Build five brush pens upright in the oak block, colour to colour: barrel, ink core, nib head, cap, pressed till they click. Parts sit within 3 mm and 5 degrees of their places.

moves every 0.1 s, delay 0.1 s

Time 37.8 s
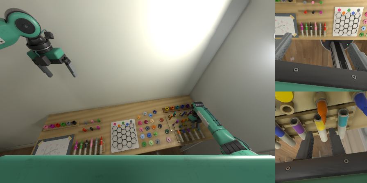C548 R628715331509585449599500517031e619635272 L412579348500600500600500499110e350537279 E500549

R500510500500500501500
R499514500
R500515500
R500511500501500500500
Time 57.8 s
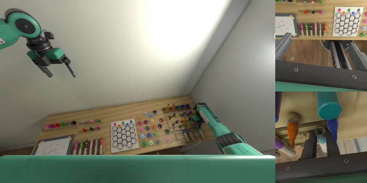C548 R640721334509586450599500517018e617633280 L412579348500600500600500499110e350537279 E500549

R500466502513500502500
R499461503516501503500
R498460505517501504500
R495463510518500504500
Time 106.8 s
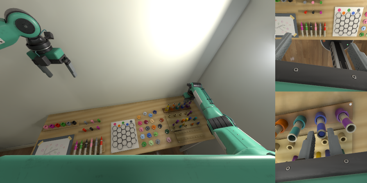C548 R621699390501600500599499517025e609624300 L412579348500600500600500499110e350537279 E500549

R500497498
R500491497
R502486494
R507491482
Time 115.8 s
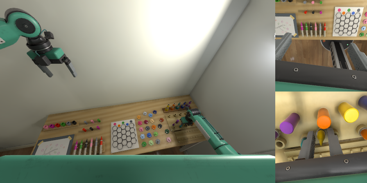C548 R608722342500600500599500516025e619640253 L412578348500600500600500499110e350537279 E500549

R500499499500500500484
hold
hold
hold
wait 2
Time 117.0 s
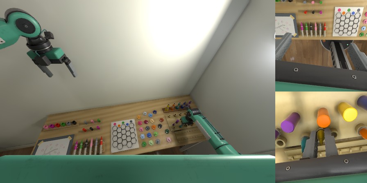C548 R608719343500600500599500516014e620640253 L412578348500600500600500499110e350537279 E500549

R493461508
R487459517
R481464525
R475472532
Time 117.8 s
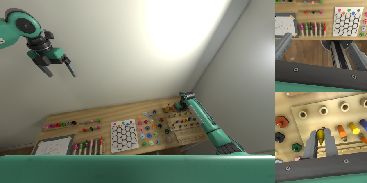C548 R592695364500600500599500517014e615638271 L412579348500600500600500499110e350537279 E500549

R472486537
R474490534
R478495528
R486503517
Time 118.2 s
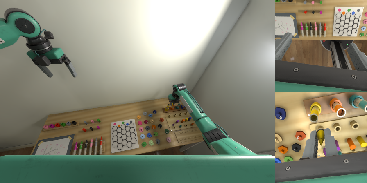C548 R580690380500600500599500517014e604636287 L412579348500600500600500499110e350537279 E500549

R494509507
R500508501
hold
hold
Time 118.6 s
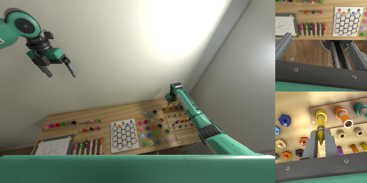C548 R578693383500600500599500517014e599635292 L412578348500600500600500499110e350537279 E500549

hold
R500503499
R500507499
R501509498
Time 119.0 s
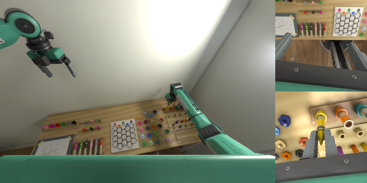C548 R578694383500600500599500517014e599635292 L412578348500600500600500499110e350537279 E500549

R502511497
R502515496499500500500
R502520495
R502524494498500500500
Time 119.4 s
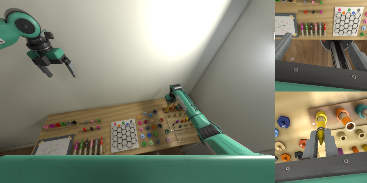C548 R578697384499600500599500517014e599636293 L412579348500600500600500499110e350537280 E500549

R503528494
R504528494
hold
hold
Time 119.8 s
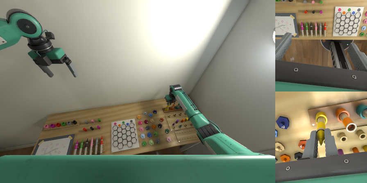C548 R579698385499600500599501517014e599635295 L412579349500600500600500499110e351537282 E500549

hold
R501512496
R500501498500500500500
R500499499
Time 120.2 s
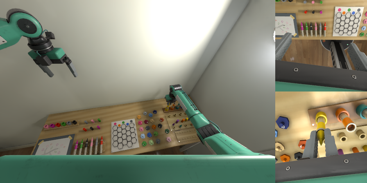C548 R578698385500600500599500517014e598635294 L412579349500600500600500499110e351537281 E500549

R501499498500500500516
hold
hold
hold
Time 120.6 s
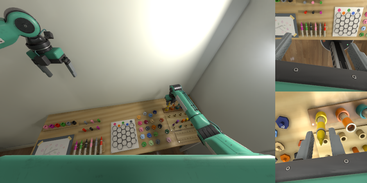C548 R578698383500600500599500517030e598636292 L412578348500600500600500499110e350537279 E500549

R501498500
R501492500
R501482499
R502468498
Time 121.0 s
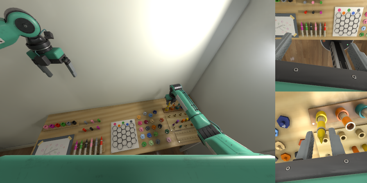C548 R578696383500600500599500517030e598636292 L412578348500600500600500499110e350537279 E500549

R504460496
R513472489
R523491481
R533508474
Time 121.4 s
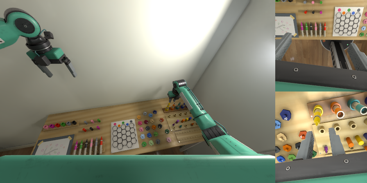C548 R582683380500600500599500517030e604634291 L412578348500600500600500499110e350537279 E500549

R538518470
R540522468
R540522469
R539522469
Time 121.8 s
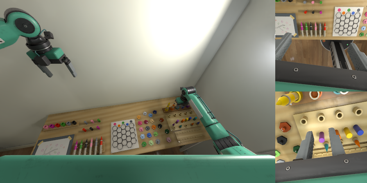C548 R597691368500600500599500517030e613636278 L412578348500600500600500499110e350537279 E500549

R539522469
R539521469
R539521469
R538521469
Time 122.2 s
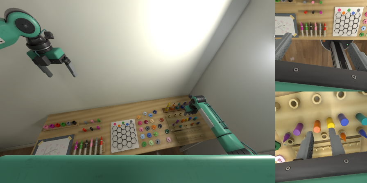C548 R614700355500600500599500517030e623635264 L412578348500600500600500499110e350537279 E500549

R536520471
R527515478
R518509485
R509504492
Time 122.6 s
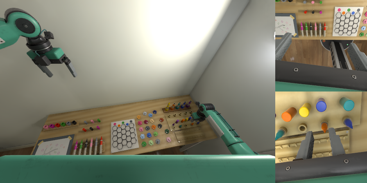C548 R627708344499600500599501516030e628633254 L412578348500600500600500499110e349537279 E500549

hold
hold
hold
R499507499
R499516499
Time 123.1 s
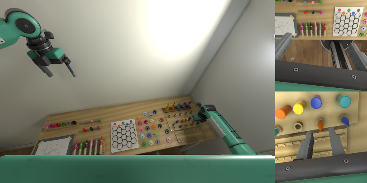C548 R629709343500600500599500517030e629633252 L412578348500600500600500499110e350537279 E500549

R499524499
R500526500
R500520499
R500510499
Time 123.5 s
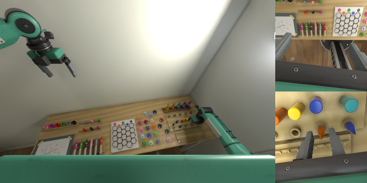C548 R629718343499600500599501517030e626635254 L412578348500600500600500499110e350537279 E500549

hold
hold
R500499498501500500479
hold
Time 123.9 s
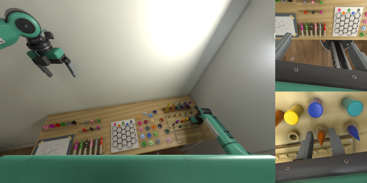C548 R629721343500600500599500516030e625636255 L412578348500600500600500499110e350537279 E500549

hold
hold
R500498500
R500491500
R500482499
